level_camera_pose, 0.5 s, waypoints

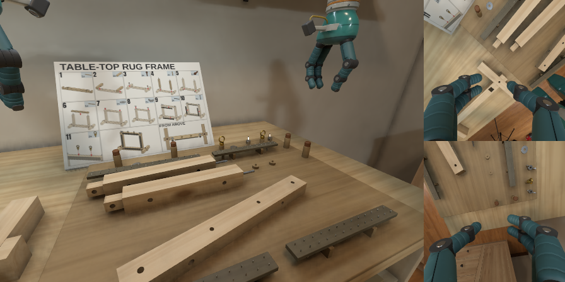R 279 42 476, 1 100 0, -22 0 98, 45, tips 0 -31 145, 12 30 147, -12 30 146. L -274 38 248, 1 100 -2, 88 -1 -47, 43, tips 0 31 145, 12 -29 146, -12 -29 146. Base. Head -13 22. Camera 258, 0 38 92, 100 0 0
R570511369501600500478500598045t500500500i500500500m500500500 L432509312501600498588499453043t500500500i500500500m500500500 B500500500 E500500

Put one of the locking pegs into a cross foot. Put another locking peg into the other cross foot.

R570538369501600499478501598045 L432537312501600498588498453042
